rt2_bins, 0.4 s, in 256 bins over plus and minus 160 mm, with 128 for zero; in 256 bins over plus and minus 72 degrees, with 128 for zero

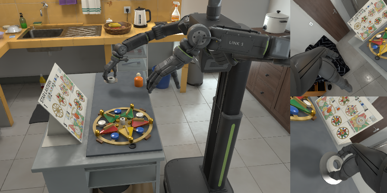R 572 -304 98, 0 -1 -100, 86 51 -1, 43, tips 13 12 105, 20 67 105, 6 67 105, -9 35 47, -18 35 42. L 358 431 426, 0 0 -100, -100 0 0, 81, tips 13 10 103, 18 -89 104, 3 -90 105, -11 -90 102, -24 -88 86. Base. Camera 496 1140 830, -9 -85 -52, -99 11 0

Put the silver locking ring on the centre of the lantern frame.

0 99 200 129 128 128 177 166 128 128 128 128 128 128 128 128 128 128 128 128 128 128 128 128 128 128 128 128 128 0 128 128 128 128 128 128 128 128 128 128 128 128 128 128 128 128 128 128
